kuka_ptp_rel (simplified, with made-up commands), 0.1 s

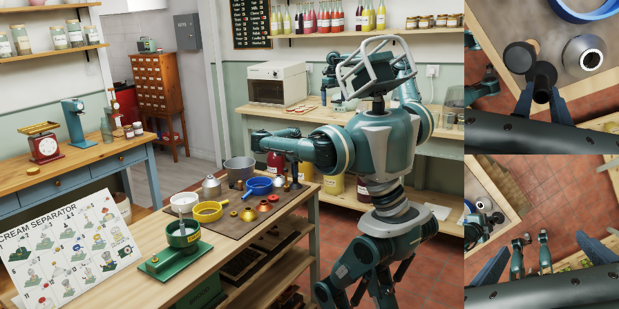R joints 137 33 -118 81 -53 98 -139, 476 -203 397, 0 0 -100, 0 -100 0, 110. L joints 87 19 -99 85 -92 79 -41, 486 44 79, 0 -1 -100, 95 -30 1, 25. Torso joints 387. Base. Camera -955 1119 870, 83 -43 -35, -49 -87 -10

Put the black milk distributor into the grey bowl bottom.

L: PTP_REL {A1 0.22, A2 0.05, A3 0.12, A4 0.11, A5 0.16, A6 0.22, A7 0.02}
L: GRIP(16.7)
